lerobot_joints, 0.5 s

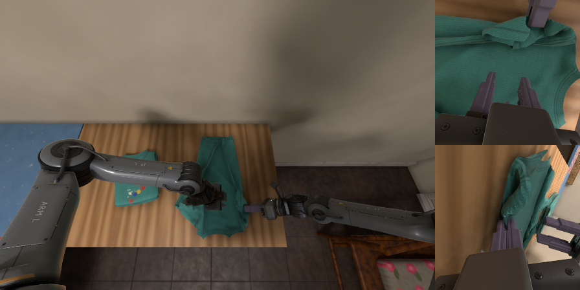R joints 55 60 -120 106 -2 18 -82, 269 -133 29, 0 84 -54, -39 50 77, 3. L joints 71 22 -112 113 -47 -25 79, 300 -19 69, 0 -34 -94, -100 0 0, 36. Torso joints 646. Base. Head 0 66. Camera 220 0 816, 41 0 -91, 0 -100 0
{"right_j1.pos": 54.5, "right_j2.pos": 59.5, "right_j3.pos": -120.4, "right_j4.pos": 106.3, "right_j5.pos": -1.6, "right_j6.pos": 17.9, "right_j7.pos": -82.3, "right_grip.pos": 3, "left_j1.pos": 71.0, "left_j2.pos": 22.3, "left_j3.pos": -111.5, "left_j4.pos": 112.5, "left_j5.pos": -47.4, "left_j6.pos": -24.9, "left_j7.pos": 78.9, "left_grip.pos": 39, "t1.pos": 646.1, "forward.pos": 0.0, "left.pos": 0.0, "turn_left.pos": 0.0, "pan.pos": 0.0, "tilt.pos": 65.9}

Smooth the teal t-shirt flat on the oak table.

{"right_j1.pos": 54.6, "right_j2.pos": 59.5, "right_j3.pos": -120.4, "right_j4.pos": 106.3, "right_j5.pos": -1.7, "right_j6.pos": 18.0, "right_j7.pos": -82.3, "right_grip.pos": 2, "left_j1.pos": 69.0, "left_j2.pos": 14.4, "left_j3.pos": -111.9, "left_j4.pos": 106.3, "left_j5.pos": -52.1, "left_j6.pos": -26.2, "left_j7.pos": 83.2, "left_grip.pos": 39, "t1.pos": 646.1, "forward.pos": 0.2, "left.pos": 0.1, "turn_left.pos": 0.0, "pan.pos": -0.1, "tilt.pos": 65.9}
